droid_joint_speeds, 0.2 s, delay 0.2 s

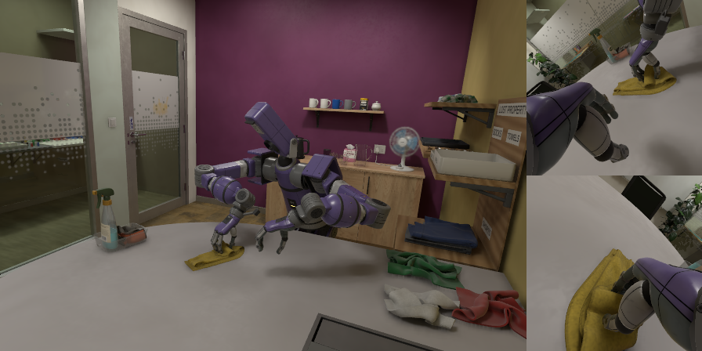R joints 122 20 -99 113 47 -91 105, 511 13 24, 0 0 -100, 99 -15 0, 31, tips 16 26 124, 21 71 125, 4 74 125, -12 71 122. L joints 86 72 -41 107 105 -61 -32, 517 253 114, 10 -15 -98, -54 83 -18, 47, tips 15 -16 125, 21 -78 126, 4 -78 126, -12 -79 121. Torso joints 268. Base. Camera 1330 910 617, -74 -64 -22, -66 75 4

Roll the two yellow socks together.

[0.00, 0.00, 0.00, 0.00, 0.00, 0.00, 0.00, 0.87, -0.001, 0.017, -0.002, 0.000, -0.015, 0.002, 0.000, -0.013, 0.001, 0.000, -0.008, 0.000, 0.00, 0.00, 0.00, 0.00, 0.00, 0.00, 0.00, 0.52, 0.000, 0.000, 0.000, 0.000, 0.000, 0.000, 0.000, 0.000, 0.000, 0.000, 0.000, 0.000, 0.000, 0.000, 0.000, 0.00]
